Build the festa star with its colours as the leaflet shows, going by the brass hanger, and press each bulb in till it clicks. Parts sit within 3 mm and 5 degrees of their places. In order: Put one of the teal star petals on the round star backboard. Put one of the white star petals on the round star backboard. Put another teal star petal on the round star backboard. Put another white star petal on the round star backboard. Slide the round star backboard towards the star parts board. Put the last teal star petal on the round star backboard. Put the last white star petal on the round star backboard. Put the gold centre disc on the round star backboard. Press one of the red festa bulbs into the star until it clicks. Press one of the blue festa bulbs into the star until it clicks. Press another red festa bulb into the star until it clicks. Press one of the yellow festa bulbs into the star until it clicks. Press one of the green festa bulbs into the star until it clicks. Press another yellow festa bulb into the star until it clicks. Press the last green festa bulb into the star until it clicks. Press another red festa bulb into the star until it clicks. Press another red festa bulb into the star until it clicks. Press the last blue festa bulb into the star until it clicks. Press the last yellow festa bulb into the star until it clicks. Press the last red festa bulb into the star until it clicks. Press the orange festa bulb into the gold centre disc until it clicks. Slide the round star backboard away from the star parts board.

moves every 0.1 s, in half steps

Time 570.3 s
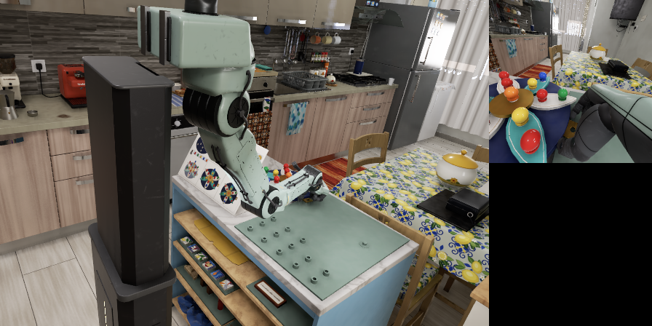C525 R592695591479589540586498551031t521523648i519592650m508553589r487549580e528637482

R498502506t501500501i501497500
R498502513500504500500t500500501i501499500
R498502521500506500500t499504500i501496500m500499499r500500499
R494504530t500509499i501493499m500500496r500500496
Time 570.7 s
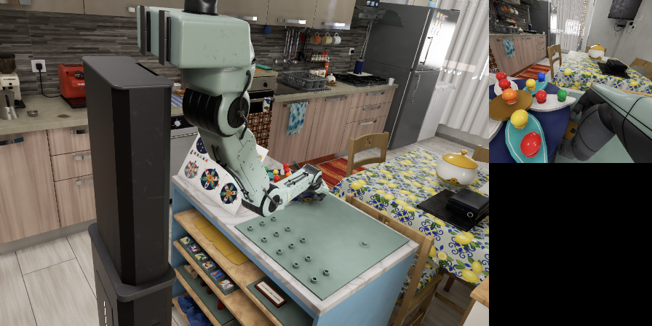C525 R592694593479589540587498549031t518521649i520590650m508553589r486549580e528636484

R491506535501496498500t502507499i501494500
R487508537501492498500t503504500i501496500m500500496r500500496
R485512540502492501500t503501500i501499500m500500496r500500497
R483512547502490501500t502499500i500501500r500501497
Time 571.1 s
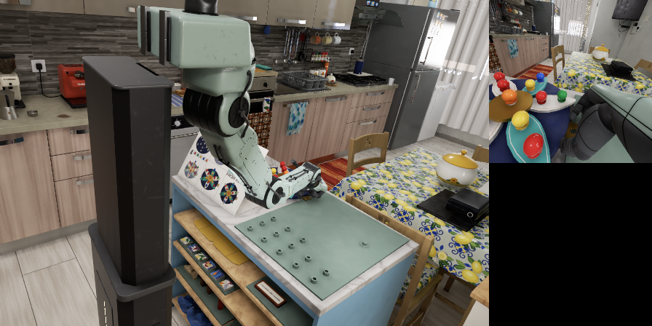C525 R592695599478589539585498553025t517526648i519587649m508553584r487549574e531631489

R478512550500490500500t503498500m500500499r500501499
R474508553500490500500m500500502r500500501
R474504550500490500500i500500501m500500503r500500502
R478502543500490500500r500499503
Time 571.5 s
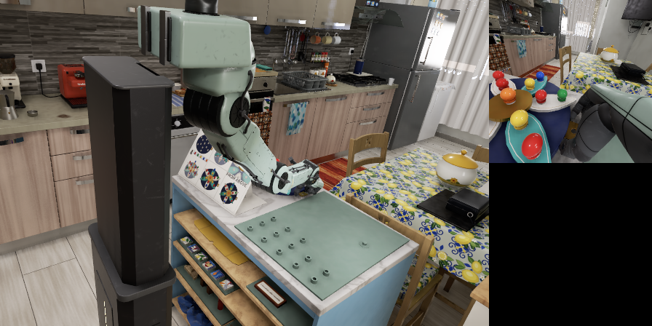C525 R588696608476589537581498558029t516523648i519590650m508553584r487549574e534623498

R479502539502490501500t503500501m500500502
R482504534502492501500t503499501m500500502r500500502
R486502524502494501500
R485504519r500500501
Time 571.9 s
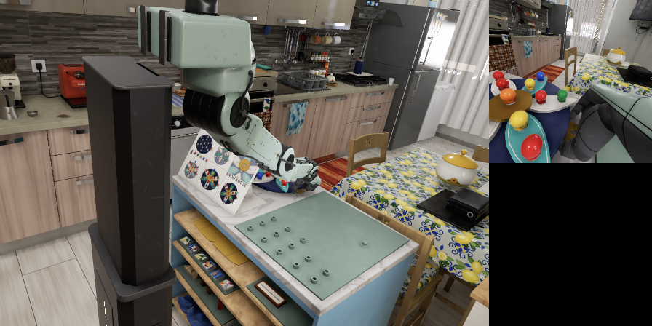C525 R586696614473589536578498562031t516522648i519591650m508553586r487549577e538611506

R487504513i501499499m500500501e515442534
R487504508500498500500r500500501e509460523
hold
hold
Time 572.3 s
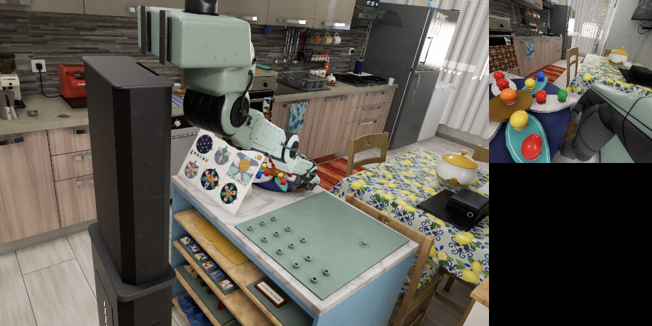C525 R586696615473589536578498563031t516522649i519592650m508553587r487549578e540603511

Rt504502500i501497500
R493504503i501496500m500500499r500500499
R498502499t503499500i501499500m499500500e491534482
R504500493t503493500i501504500m499500502r500500501e486562464
R509492487t503490500i501509500r500500502
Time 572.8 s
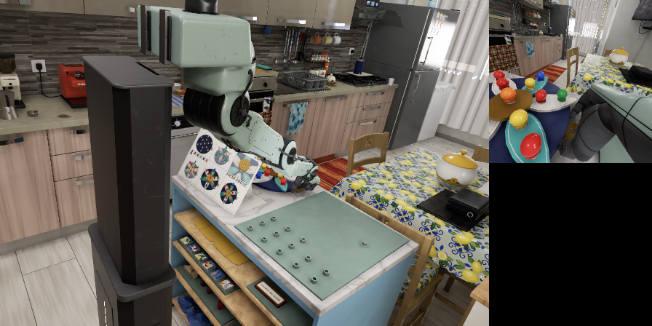C525 R586696615473589536577498563032t518521648i520592650m508553588r487549578e539609507

R515480481t502490500m500500502
R520466477i500505500
R521458476t500498500
R522456467500502500500
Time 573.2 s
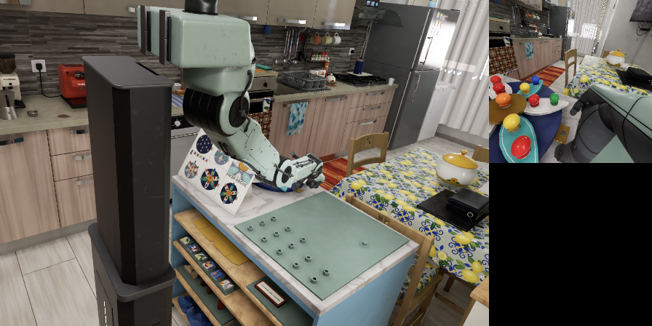C525 R590689610473589536577498563046t520511648i520600650m508553589r486549579e536621499

R524456456500506500500
R525456449502508501500
R530452438502510501500
R535448430499512502500
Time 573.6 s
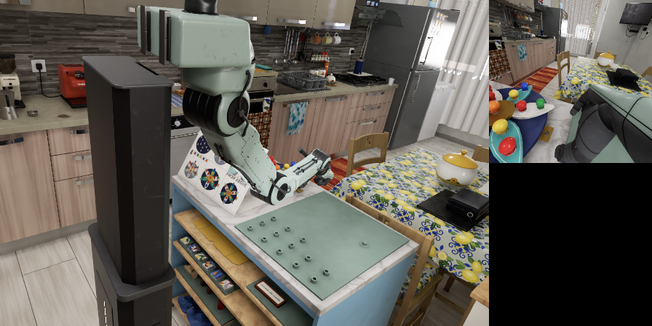C525 R596679598476589539581497558046t520512648i520601650m508553589r486549579e534630488

R538452425499512502500
R537460426499512502500
R534470434499512502500
R531476443500510500500
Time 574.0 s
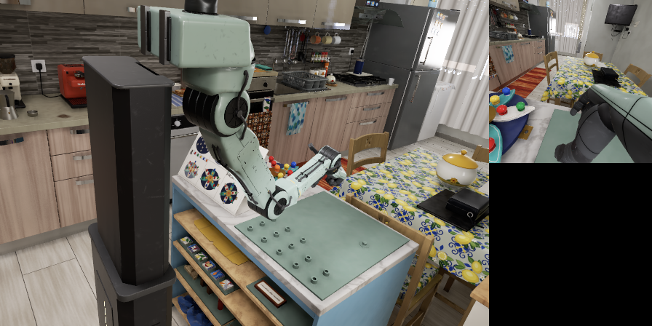C525 R604669582479589541587497549046t520512648i520601650m508553589r486549579e533636479

R523484455500508500500
R518488466499506502500
R509494482
hold
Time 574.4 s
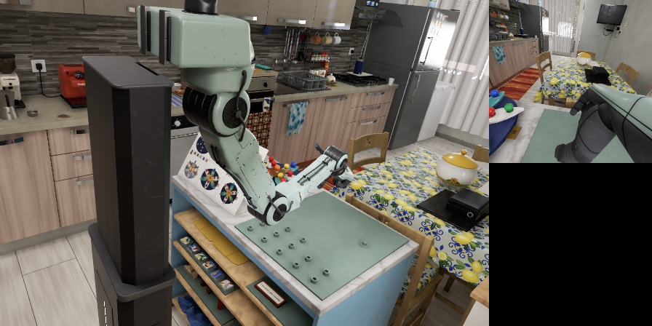C525 R608667575481589542589498545046t520512648i520601650m508553589r486549579e533638475

R502500501498500499500
hold
hold
R484502494502500504500t500502500i500498500
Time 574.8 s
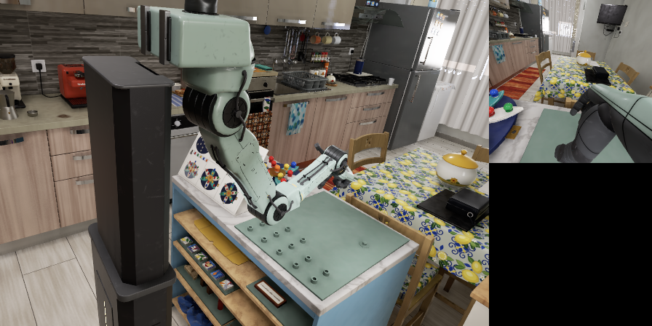C525 R608667575481589541589498545046t520512648i520601650m508553589r486549579e533638476

R468502486502498508500t500506500i500494500
R454502479501496513500t500509500i500491500
R443502474502496518500t500511500i500490500
R430506468503496524500t499500500i500498500
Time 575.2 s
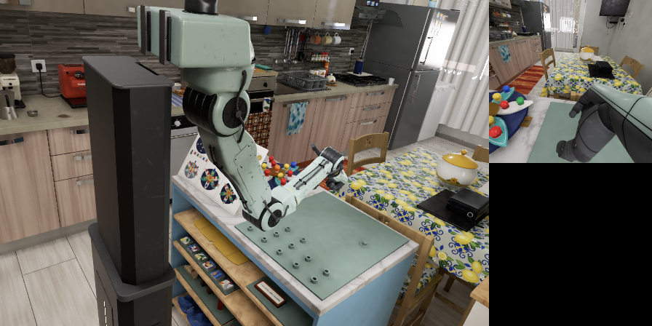C525 R598667570472586542588505547033t520520649i520592650m508553589r486549579e529642471

R419506463502496526500t500507499i500492499m500500499r500500499
R413508461504494527500t500499500i500499500m500500501r500500501
R410508462503494528500t500503500i499496500
R409510463503494528500t500503501m500500501
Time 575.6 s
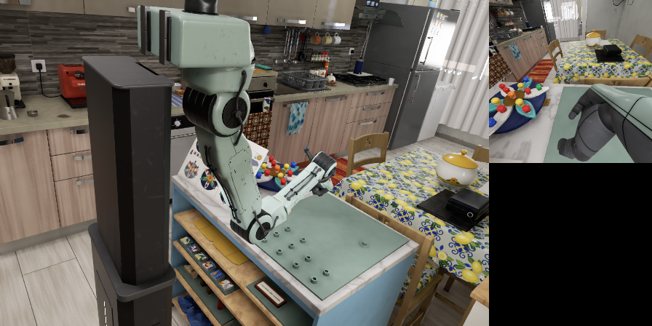C525 R578668562455578543584521550029t519523648i520588650m508552590r486549580e521648463

R408510465503492528500i500497500
R408512465503492531500t501512498i502488498m500500498r500500498
R409512468504494529500t500501500i500499500m500501500r500499500
R411514472503494528500
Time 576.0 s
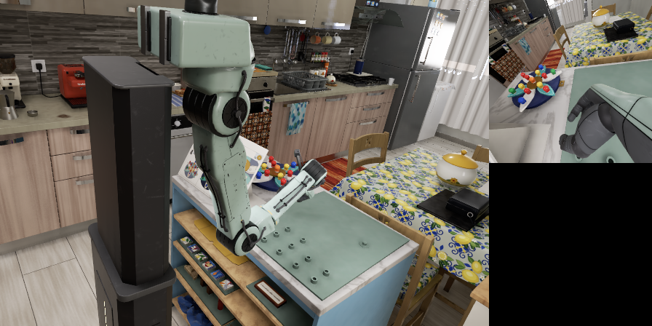C525 R557670554438566543576536554017t520531648i521581649m508552589r486549579e511652454

R412514477502494526500i499505501m500500501r500500501
R421514485503494524500
R431514492503494521500
R443512498502496516500
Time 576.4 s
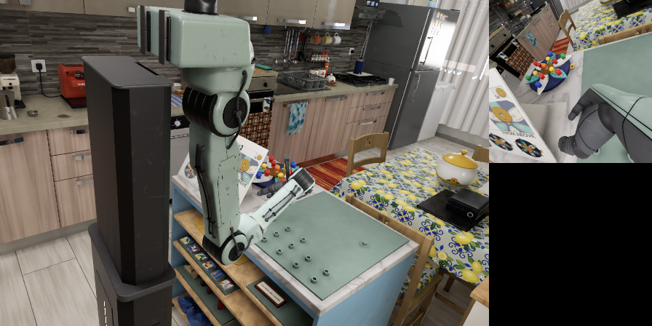C525 R539673551426553542567547557024t519527649i520586650m508552590r486549580e503654447

R452510504501498510500
R463508509
R476506511
R488504507
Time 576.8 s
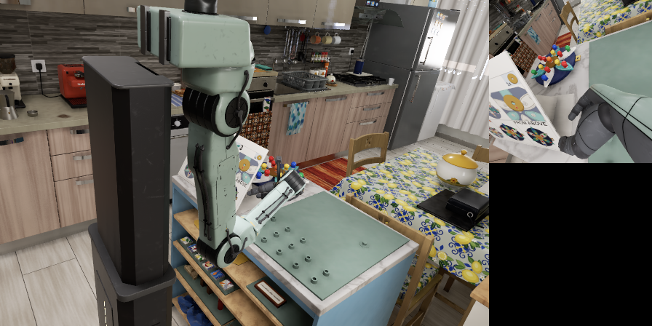C525 R530674552424550541564550558024t519527649i520586650m508552590r486549580e500655445

hold
hold
hold
R490502508t500505500i500497500
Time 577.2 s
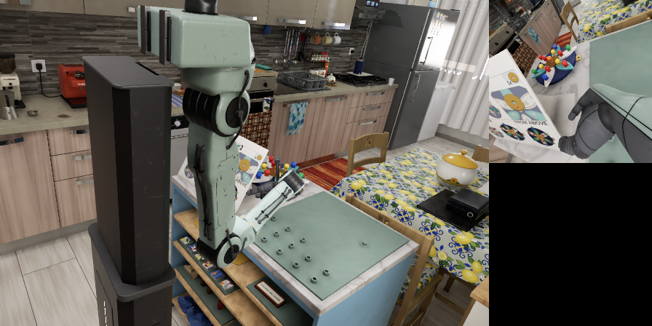C525 R530675553424550541564550558024t519527649i520586650m508552590r486549580e500655445

R480506516i500496500
R474508521i500496500
R472508524t500504499r500500499
R473508523t501510498i501492499m500500497r500500497
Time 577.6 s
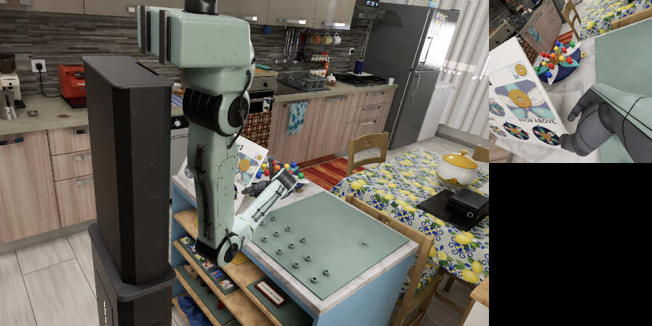C525 R524677557424550541564550558015t520533648i520581650m508552589r486549580e499655445

R476506518t500501500i500499500m500501500r500499500
R481504514t500497500m500500501r500500501
R489504509t499495501
hold
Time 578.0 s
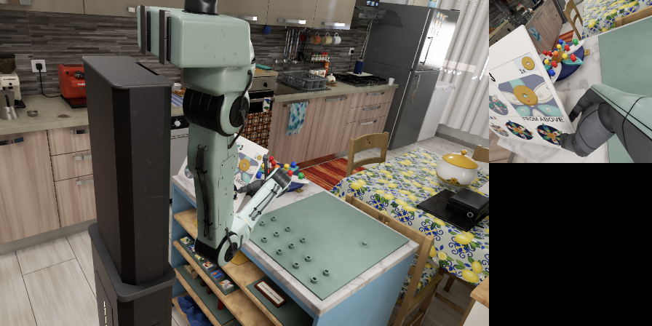C525 R520678560424550541564550558015t519532649i520581650m508552590r486548580e498655446

R499500502
R500500500
hold
Rt500503500i500499500
Rt500506500i500496500
Rt500506500
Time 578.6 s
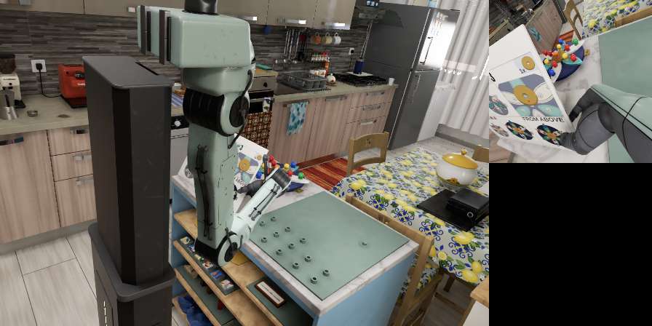C525 R520678560424550541564550558011t519536649i520579650m508552590r486549580e498655446

Rt500505500i500496500
Rt500504500i500496500
Rt500504500i501496500
Rt500505500i501495500
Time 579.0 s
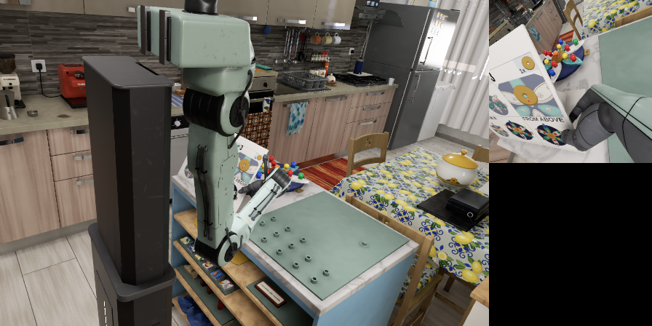C525 R520678560424550541564550558003t520541649i521574650m508552590r486549580e498655446

Rt500505500i501495500
Rt500505500i500496500
Rt500505500i500495500
Rt500505500i500496500
